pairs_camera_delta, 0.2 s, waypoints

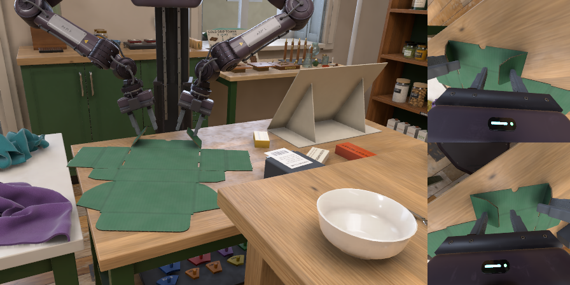R -228 -48 1214, 29 92 28, 96 -28 -8, 50. L -91 -44 1215, -34 90 27, 94 32 11, 50. Base. Camera 484, 3 -92 -38

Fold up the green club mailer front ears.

R: position x=-43 y=-18 z=-12 rotation rx=-0.4 ry=-3.3 rz=+10.6 grip=+10 | L: position x=+44 y=-15 z=-9 rotation rx=+0.0 ry=+3.3 rz=-10.7 grip=+10 | base forward=+0 left=+0 turn_left=+0.0
